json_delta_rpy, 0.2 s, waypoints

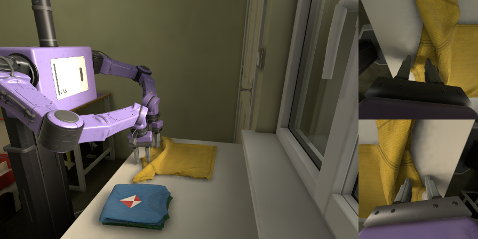R 409 8 780, 4 5 -100, -97 -24 -6, 36. L 409 153 783, 5 -6 -100, 97 -24 6, 36. Base. Camera 723 -786 1258, -18 93 -33, 98 20 1

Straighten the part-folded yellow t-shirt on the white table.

{"right": {"position": {"x": 0.7, "y": 0.1, "z": -5.4}, "rotation": {"roll": 0.0, "pitch": -0.1, "yaw": 0.0}}, "left": {"position": {"x": 0.6, "y": 0.5, "z": -5.1}, "rotation": {"roll": 0.0, "pitch": -0.1, "yaw": 0.0}}, "base": {"forward": -0.1, "left": 0.0, "turn_left": 0.0}}
